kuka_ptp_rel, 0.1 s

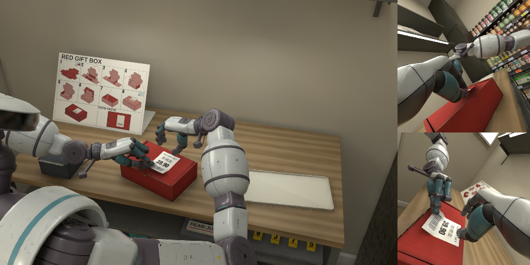R joints 75 30 -36 92 94 -74 -46, 748 -27 131, 3 37 -93, 8 92 37, 40, tips 21 28 153, 30 88 154, 6 88 154. L joints 107 55 -111 120 104 24 -32, 658 2 103, 43 -65 -62, -35 51 -78, 0, tips 22 -48 153, 25 -64 155, 9 -54 84. Torso joints 441. Base. Camera -255 -677 1057, 72 38 -59, 48 -88 2

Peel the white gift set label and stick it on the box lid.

L: PTP_REL {A1 -0.02, A2 0.01, A3 0.00, A4 -0.01, A5 -0.06, A6 0.00, A7 0.05}
